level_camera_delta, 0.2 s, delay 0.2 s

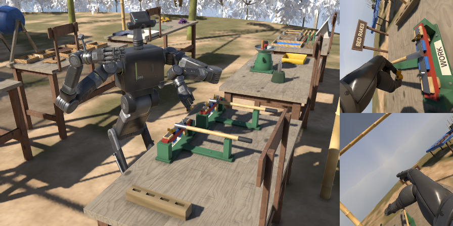R -241 361 1530, 96 1 29, 28 -28 -92, 96, tips 15 -12 123, 21 106 124, 4 106 125, -13 107 122, -28 104 102. L 92 733 1687, 44 90 3, -6 0 100, 5, tips 15 -32 124, 16 -58 125, 7 -45 63, -10 -43 56, -22 -42 51. Base. Camera 945, -1 41 91, 100 2 0

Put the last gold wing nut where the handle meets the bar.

R500500500 L460531504500502500495t501489497i502511496m500500501r500500500l500500500 B500500500
